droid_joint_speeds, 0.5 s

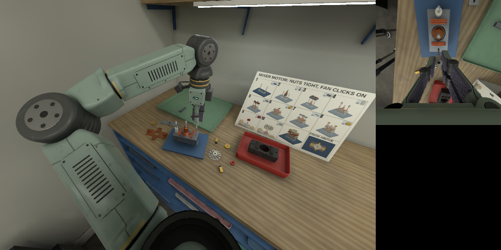R joints -59 112 68 109 61 102 -134, 636 -12 1026, 0 0 -100, 97 -24 0, 13. Torso joints 613. Base. Head 3 42. Camera 239 4 1349, 74 4 -67, 5 -100 0

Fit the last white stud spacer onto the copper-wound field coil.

[0.00, -0.01, 0.01, 0.02, 0.01, -0.02, 0.00, 0.94, 0.000, 0.000, 0.000, 0.000, 0.00, 0.00]
